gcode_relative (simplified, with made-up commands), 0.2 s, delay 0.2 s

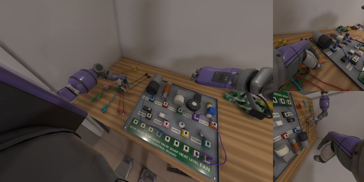R 473 -73 1122, 74 11 -67, -16 99 -1, 13, tips 15 27 124, 15 67 125, 6 44 74, -10 40 66. L 420 282 908, -24 -62 -75, -93 36 0, 3, tips 15 -34 125, 15 -60 126, 7 -44 65, -10 -42 57. Base. Head 28 52. Camera 95 35 1406, 54 29 -79, 47 -88 0

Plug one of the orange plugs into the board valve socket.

T1 G91 G1 X0.0 Y0.0 Z0.0 A0.0 B0.0 C0.0 S13.2
T2 G91 G1 X-9.6 Y-35.7 Z37.8 A-0.5 B0.0 C0.3 S0.0
T2 M100 (thumb) 0.3 -2.1 -1.2
T2 M100 (index) 0.2 2.6 -1.0
T2 M100 (middle) 0.1 -0.3 -1.3
T2 M100 (ring) 0.0 -0.8 -1.3
